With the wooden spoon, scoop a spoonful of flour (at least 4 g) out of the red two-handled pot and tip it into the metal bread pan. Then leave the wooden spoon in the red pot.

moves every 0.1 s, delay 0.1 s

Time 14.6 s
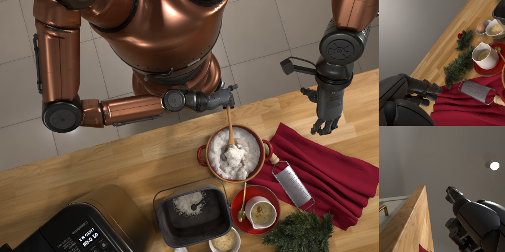C587 R537738281563571468575454547000t546584565i519539547m504537545r490535541e418689271 L571669269499600500472500596081t513510603i518411604m503411605r489410602e550568345

hold
hold
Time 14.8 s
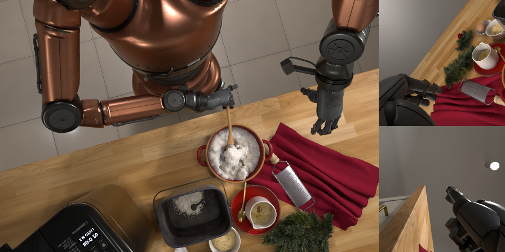C587 R536738281563571468575454547000t546584565i519539547m504537545r490535540e418689271 L571669269499600500472500596081t513510603i518411604m503411605r489410602e550568345

hold
hold
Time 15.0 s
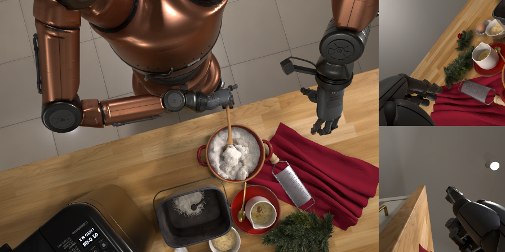C587 R536738281563571468575454547000t546584565i519539547m504537544r490535540e418689271 L571669269499600500472500596081t513510603i518411604m503411605r489410602e550568345

hold
hold
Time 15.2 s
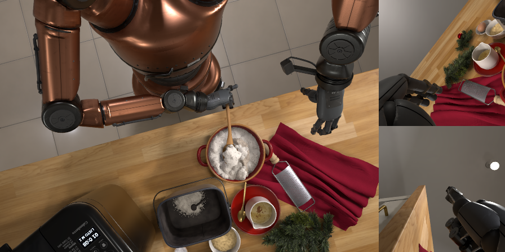C587 R537738281563571468575454547000t546584565i519539547m504537544r490535539e418689271 L571669269499600500472500596081t513510603i518411604m503411605r489410602e550568345

hold
R500494500
